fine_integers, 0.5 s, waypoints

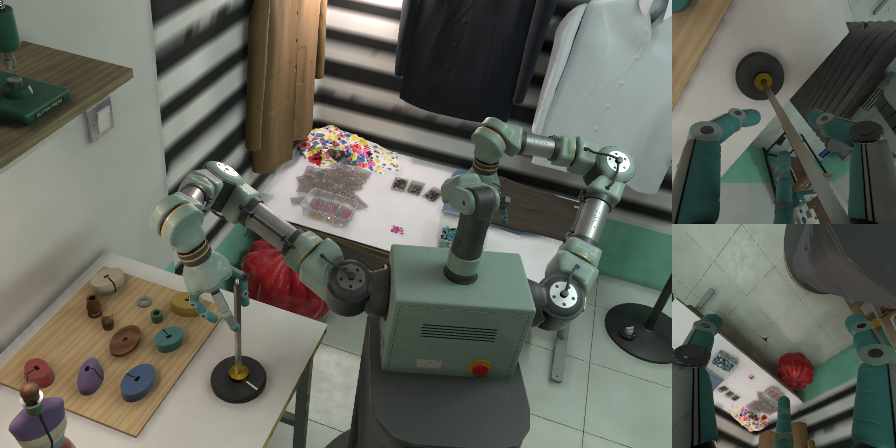R 380 -95 169, 0 0 -100, 0 100 0, 142, tips 0 -82 147, 71 41 147, -71 41 147. L -45 452 204, -5 -40 -92, 80 -57 20, 61, tips 0 39 147, 33 -19 147, -33 -19 147. Base. Camera -988 294 1191, 79 -3 -62, 3 -100 8
38032,-9462,16947,8,-31396,21,14210,0,-8182,14668,7069,4080,14674,-7070,4080,14674,-4512,45225,20386,24935,12297,-3252,6126,0,3868,14661,3348,-1942,14673,-3335,-1925,14654,0,0,0

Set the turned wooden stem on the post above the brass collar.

38064,-9496,16917,7,-31406,5,14210,0,-8180,14669,7068,4079,14675,-7068,4079,14675,-3338,50446,21667,24969,12323,-3240,5362,0,3541,14661,3092,-1739,14673,-3079,-1822,14654,1,10,-14
